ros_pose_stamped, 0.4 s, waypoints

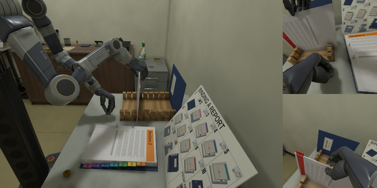R 573 -45 225, 17 39 -91, 96 -27 7, 10, tips 15 34 124, 21 60 125, 4 59 125, -12 60 122, -28 62 109. L 381 -104 50, -7 -39 -92, -99 -6 10, 0, tips 15 -42 124, 22 -51 126, 4 -49 125, -12 -51 122, -28 -53 109. Base. Camera 339 -854 561, 26 84 -48, 96 -29 1
right_pose: {position: {x: 0.5729, y: -0.0453, z: 0.2245}, orientation: {x: -0.773, y: -0.596, z: -0.191, w: 0.105}}
right_gripper: {position: 0.0103}
right_thumb: {thumb_x: 0.0148, thumb_y: 0.0341, thumb_z: 0.1240}
right_index: {index_x: 0.0212, index_y: 0.0595, index_z: 0.1253}
right_middle: {middle_x: 0.0041, middle_y: 0.0593, middle_z: 0.1248}
right_ring: {ring_x: -0.0123, ring_y: 0.0598, ring_z: 0.1218}
right_little: {little_x: -0.0278, little_y: 0.0616, little_z: 0.1094}
left_pose: {position: {x: 0.3811, y: -0.1045, z: 0.0497}, orientation: {x: 0.719, y: -0.665, z: 0.109, w: 0.171}}
left_gripper: {position: 0.0000}
left_thumb: {thumb_x: 0.0147, thumb_y: -0.0416, thumb_z: 0.1236}
left_index: {index_x: 0.0215, index_y: -0.0513, index_z: 0.1255}
left_middle: {middle_x: 0.0038, middle_y: -0.0493, middle_z: 0.1250}
left_ring: {ring_x: -0.0123, ring_y: -0.0509, ring_z: 0.1218}
left_little: {little_x: -0.0278, little_y: -0.0527, little_z: 0.1093}
base: {forward: 0.0000, left: 0.0000, turn_left: 0.000}

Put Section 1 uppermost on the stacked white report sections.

right_pose: {position: {x: 0.5688, y: -0.0438, z: 0.2126}, orientation: {x: -0.773, y: -0.596, z: -0.191, w: 0.105}}
right_gripper: {position: 0.0000}
right_thumb: {thumb_x: 0.0168, thumb_y: 0.0499, thumb_z: 0.1185}
right_index: {index_x: 0.0208, index_y: 0.0505, index_z: 0.1222}
right_middle: {middle_x: 0.0041, middle_y: 0.0550, middle_z: 0.1232}
right_ring: {ring_x: -0.0123, ring_y: 0.0560, ring_z: 0.1217}
right_little: {little_x: -0.0277, little_y: 0.0578, little_z: 0.1094}
left_pose: {position: {x: 0.3813, y: -0.1045, z: 0.0495}, orientation: {x: 0.719, y: -0.665, z: 0.109, w: 0.171}}
left_gripper: {position: 0.0003}
left_thumb: {thumb_x: 0.0154, thumb_y: -0.0444, thumb_z: 0.1232}
left_index: {index_x: 0.0213, index_y: -0.0491, index_z: 0.1247}
left_middle: {middle_x: 0.0038, middle_y: -0.0488, middle_z: 0.1248}
left_ring: {ring_x: -0.0123, ring_y: -0.0508, ring_z: 0.1218}
left_little: {little_x: -0.0277, little_y: -0.0527, little_z: 0.1093}
